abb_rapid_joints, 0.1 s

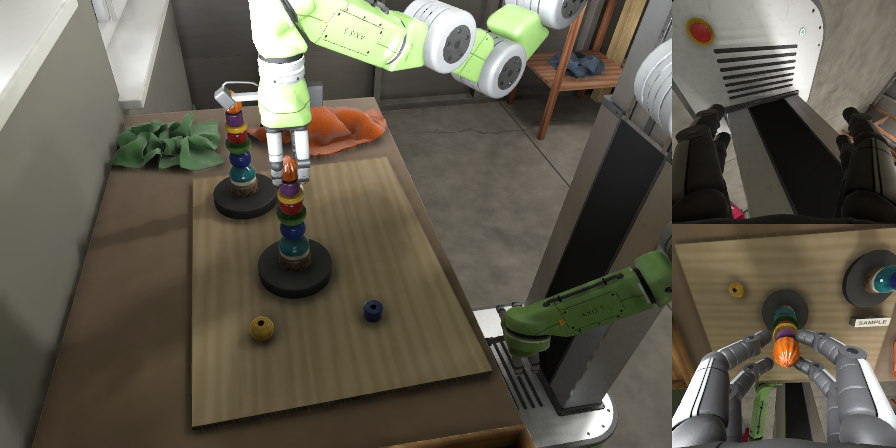R joints -27 52 56 11 75 -165 -168, 587 62 1040, 0 0 -100, 0 -100 0, 26, tips 19 -21 147, 18 21 146, -18 19 147, -18 -21 146. L joints -10 -53 40 67 58 -88 108, 88 67 507, -33 -46 -82, 4 -88 48, 126, tips 18 74 147, 18 -74 147, -18 -74 147, -18 74 147. Torso joints 610. Base. Camera 624 698 1489, -13 -74 -66, -99 17 0
T_ROB_R: MoveAbsJ [-27.1,51.9,56.0,10.8,75.3,-165.1,-167.6], vmax, fine, tool0;
T_ROB_R: g_MoveTo 26.1;
T_ROB_R: Set_thumb [18.8,-20.6,146.5];
T_ROB_R: Set_index [18.4,21.5,146.4];
T_ROB_R: Set_middle [-18.4,19.2,146.6];
T_ROB_R: Set_ring [-18.4,-21.1,146.4];
T_ROB_L: MoveAbsJ [-9.7,-52.7,39.7,67.4,57.7,-87.8,108.0], vmax, fine, tool0;
T_ROB_L: g_MoveTo 126.1;
T_ROB_L: Set_thumb [18.4,74.0,146.6];
T_ROB_L: Set_index [18.4,-74.1,146.5];
T_ROB_L: Set_middle [-18.4,-74.1,146.5];
T_ROB_L: Set_ring [-18.4,74.1,146.5];
Set_torso [609.6];
Set_base [0.0,0.0,0.0];

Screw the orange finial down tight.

T_ROB_R: MoveAbsJ [-27.2,52.5,55.6,10.5,75.4,-165.0,-171.0], vmax, fine, tool0;
T_ROB_R: g_MoveTo 17.7;
T_ROB_R: Set_thumb [18.8,-15.6,146.5];
T_ROB_R: Set_index [18.4,17.6,146.5];
T_ROB_R: Set_middle [-18.4,14.2,146.6];
T_ROB_R: Set_ring [-18.4,-17.1,146.5];
